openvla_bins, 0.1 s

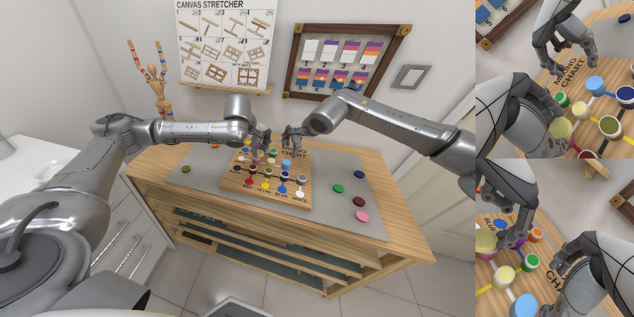R 211 -40 662, 0 72 69, -15 -69 71, 56, tips 13 15 134, 26 87 135, 7 87 135, -11 44 71. L 88 -31 653, 1 73 68, -69 49 -52, 31, tips 14 -25 134, 26 -73 136, 7 -72 135, -11 -47 60. Base. Camera 530, 0 -74 -67

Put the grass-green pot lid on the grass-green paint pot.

144 136 120 128 131 131 137 128 128 128 128 128 128 128 128 128 128 128 128 140 129 130 128 131 130 41 128 128 128 128 128 128 128 128 128 128 128 128 128 128 128
